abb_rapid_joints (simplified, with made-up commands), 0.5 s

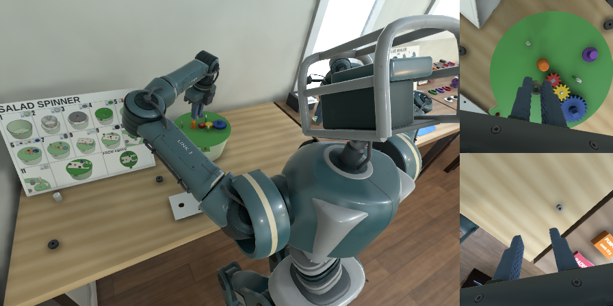R joints 111 68 -86 118 -71 107 -3, 360 -294 203, 0 0 -100, 83 -56 0, 37. L joints 116 28 -104 84 -79 90 -100, 537 153 198, 18 11 -98, 46 -89 -2, 13. Torso joints 376. Base. Camera -164 407 695, 63 -38 -68, -44 -89 9
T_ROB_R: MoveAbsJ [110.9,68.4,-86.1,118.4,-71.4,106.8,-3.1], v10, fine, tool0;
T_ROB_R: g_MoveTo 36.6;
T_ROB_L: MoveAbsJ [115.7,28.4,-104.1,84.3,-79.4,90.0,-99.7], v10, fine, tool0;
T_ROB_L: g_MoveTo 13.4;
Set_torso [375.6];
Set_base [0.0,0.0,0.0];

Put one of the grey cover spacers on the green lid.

T_ROB_R: MoveAbsJ [110.9,68.4,-86.1,118.5,-71.4,106.7,-3.1], v10, fine, tool0;
T_ROB_L: MoveAbsJ [110.1,18.4,-101.2,70.4,-80.7,85.6,-124.9], v200, fine, tool0;
T_ROB_L: g_MoveTo 0.0;
Set_base [-0.1,-0.2,0.0];
